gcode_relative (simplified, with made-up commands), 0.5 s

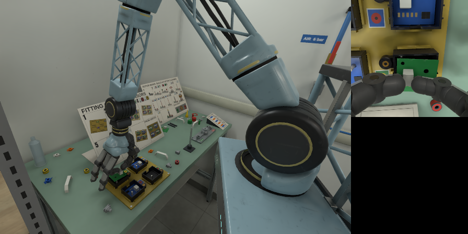R 534 -147 58, 4 8 -100, 49 86 9, 6, tips 0 -17 158, 30 95 176, 0 12 160, -30 94 176. Base. Camera 250 362 584, 12 -89 -43, -98 -17 8

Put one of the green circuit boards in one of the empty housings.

G91 G1 X-0.2 Y0.2 Z-1.5 A-2.1 B1.2 C3.3 S0.0
